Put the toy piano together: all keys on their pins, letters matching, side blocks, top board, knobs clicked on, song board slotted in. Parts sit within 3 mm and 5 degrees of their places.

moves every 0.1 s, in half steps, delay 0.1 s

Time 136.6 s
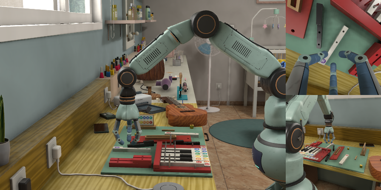C511 R484614608501600499490499400034t500475647i521512646m478512647e555502612

hold
R500500500501500502500
R500500500
hold
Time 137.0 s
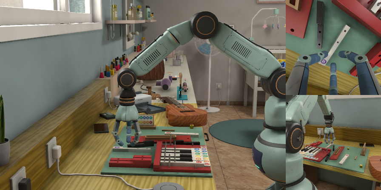C511 R483614608500600500490500400034t500475647i521512646m478512647e555502612

hold
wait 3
R500508500
R501514502
R501520502
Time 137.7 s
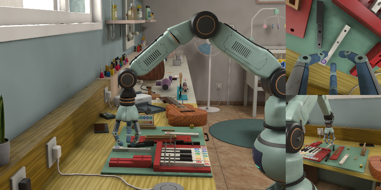C511 R484615608500600500490500400034t500475647i521512646m478512647e555502612

R501524502
R501522502500502500500
R500516500
R500512500
